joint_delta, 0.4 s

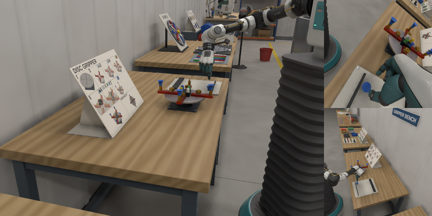R joints -12 74 102 99 -64 -55, 343 -442 917, -11 -5 -99, 51 85 -10, 24, tips 15 20 124, 15 74 125, 7 44 74, -10 41 66, -22 39 59. Torso joints 412. Base. Camera 1010 991 1327, -25 -90 -36, -97 26 1

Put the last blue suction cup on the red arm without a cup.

R497441430533511339501t500499500i500501500m500500500r500500500l500500500 B500500500
